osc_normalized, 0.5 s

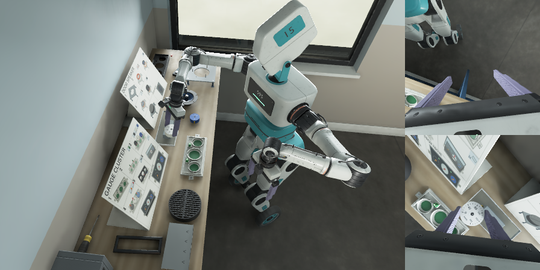R 550 -162 123, 20 1 -98, 11 -99 1, 71. L 335 330 151, 0 0 -100, 0 100 0, 128. Base. Camera 881 798 1225, -31 -58 -75, -89 45 3

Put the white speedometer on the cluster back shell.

[-0.354, 0.586, -0.089, 0.001, -0.008, 0.178, -0.01, 0.000, 0.000, 0.000, 0.000, 0.000, 0.000, -1.00, 0.000, 0.000, 0.000]
